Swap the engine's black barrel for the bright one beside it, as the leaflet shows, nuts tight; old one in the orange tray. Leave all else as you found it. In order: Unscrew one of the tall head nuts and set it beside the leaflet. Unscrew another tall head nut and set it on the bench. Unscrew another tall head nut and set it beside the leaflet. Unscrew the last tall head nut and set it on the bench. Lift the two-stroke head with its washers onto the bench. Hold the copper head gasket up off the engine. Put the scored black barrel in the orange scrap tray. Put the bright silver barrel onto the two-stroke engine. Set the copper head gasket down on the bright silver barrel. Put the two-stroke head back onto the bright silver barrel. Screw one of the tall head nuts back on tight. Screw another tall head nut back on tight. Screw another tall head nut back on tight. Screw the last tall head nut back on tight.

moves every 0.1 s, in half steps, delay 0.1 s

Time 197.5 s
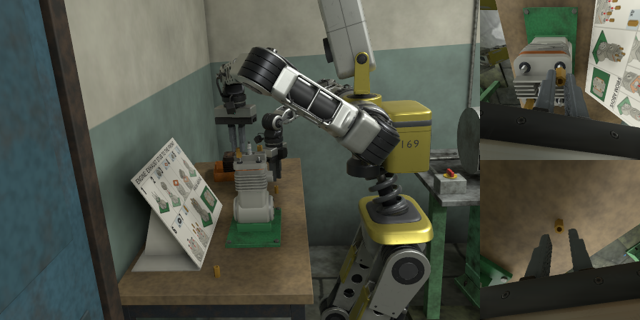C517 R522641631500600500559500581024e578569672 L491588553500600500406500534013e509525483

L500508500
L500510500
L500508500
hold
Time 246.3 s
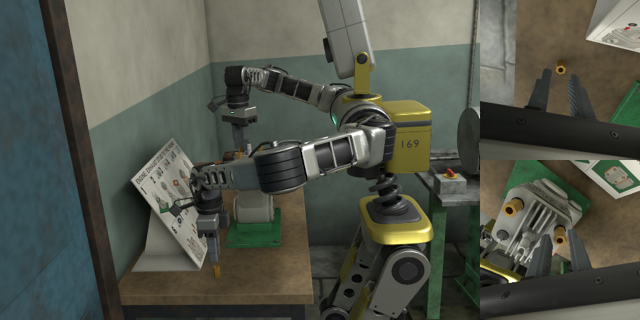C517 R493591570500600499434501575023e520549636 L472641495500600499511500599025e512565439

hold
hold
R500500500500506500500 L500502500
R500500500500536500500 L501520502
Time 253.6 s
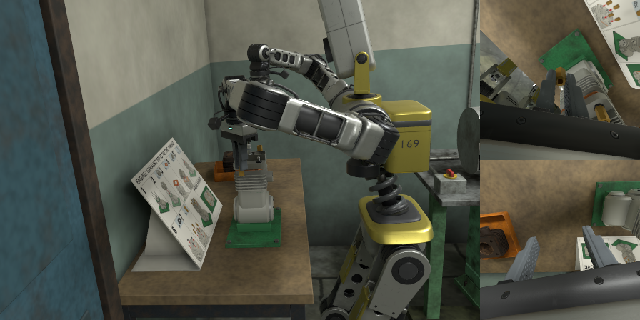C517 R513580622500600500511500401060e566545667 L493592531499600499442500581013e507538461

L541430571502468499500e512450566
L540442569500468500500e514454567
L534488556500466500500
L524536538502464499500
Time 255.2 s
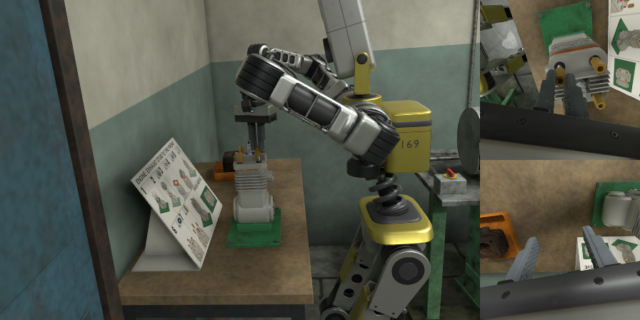C517 R513580622500600500511500401060e566545667 L505588551500600500413500550013e507528479

L500510500
L500510500
L500510500
hold
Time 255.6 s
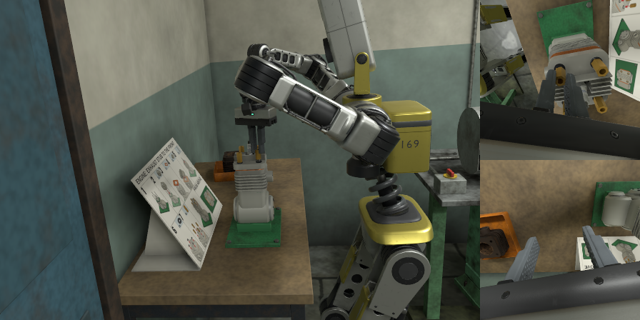C517 R513580622500600500511500401060e566545667 L505590551500600500413500550013e507529480

L500502500
hold
hold
L500502500500540500500
L500502500500582500500e487520498
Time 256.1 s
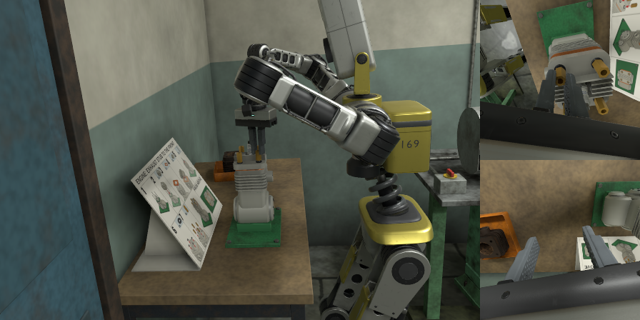C517 R513580622500600500511500401060e566545667 L505591551500600500415500552013e506529480

L500502500500604500500
L500502500500612500500
L500502500499614498500e485532499
L500502500499616498500
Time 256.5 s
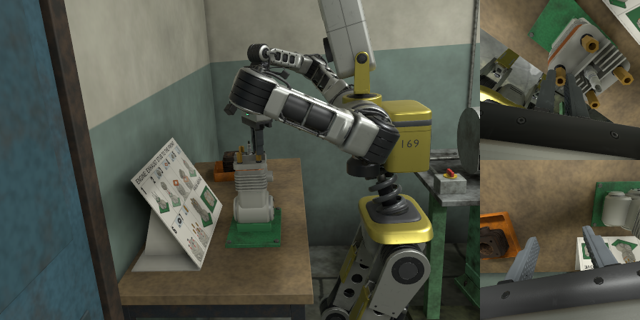C517 R513580622500600500511500401060e566545667 L505591551499600500474500597013e503535479

L500502500500616500500
L500502500500614500500e487528500
L500502500499614498500
L500502500499614498500
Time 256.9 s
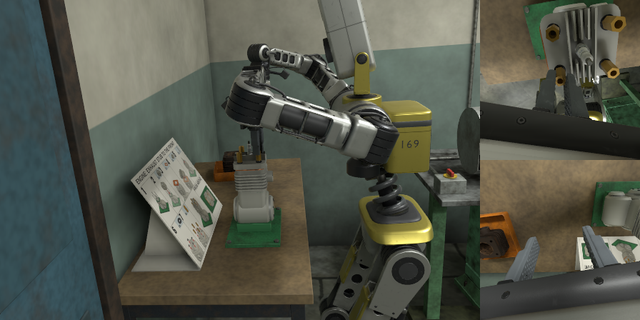C517 R513580622500600500511500401060e566545667 L505591551499600500555500584013e500541479

L500502500500614500500e491524503
L500502500500614500500
L500502500500614500500
L500502500500614500500
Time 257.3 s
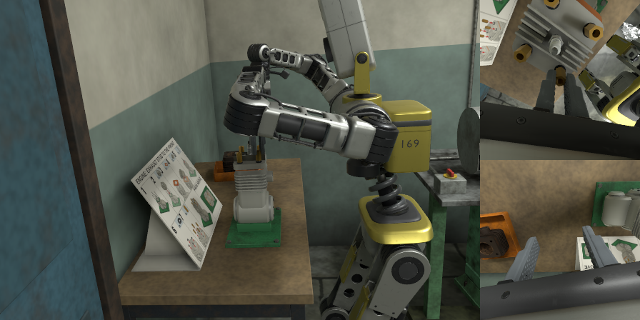C517 R513580622500600500511500401060e566545667 L505591551500600500599500515013e498546480

L500502500500616500500e494522508
L500502500500616500500e499504504
L500502500500614500500e502494499
L500502500500614500500
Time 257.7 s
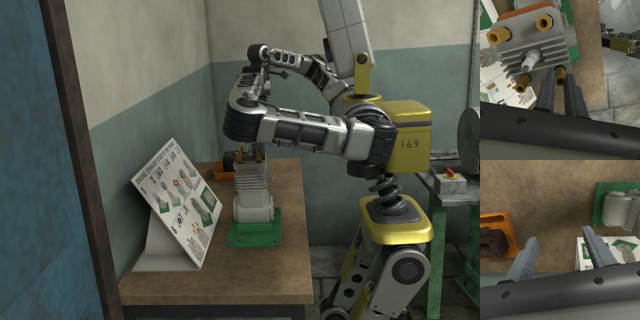C517 R513580622500600500511500401060e566545667 L505591551500600500577500437013e497550481

L500502500500614500500e500500500
L500502500500614500500e502494499
L500502500500614500500
L500502500500614500500e499502504
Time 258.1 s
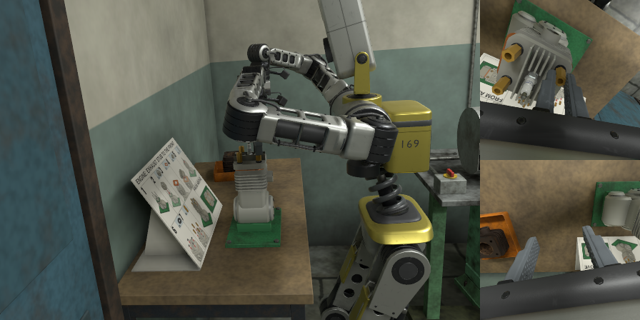C517 R513580622500600500511500401060e566545667 L505591551500600500505500400013e497550481

L500502500500614500500e502494499
L500502500500612500500
L500502500500598500500
L500502500500578500510e497512503
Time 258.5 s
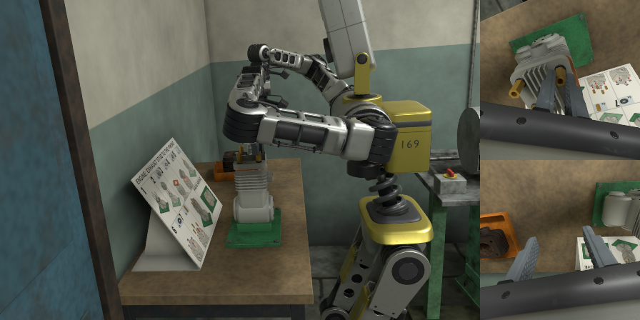C517 R513580622500600500511500401060e566545667 L505591551500600500431500428013e497551481

L500502500500544500500
L500502500500516500500
hold
L500500500500492500500
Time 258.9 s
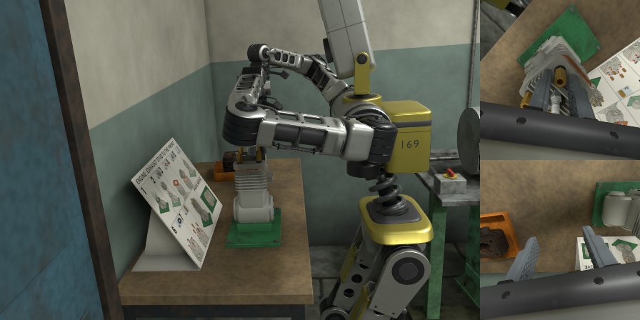C517 R513580622500600500511500401060e566545667 L505591551500600500413500450023e497552481

L500500500500458500500e508468493
L500500500500422500500
L500498500500398500500e511464494
L500500500500388500500
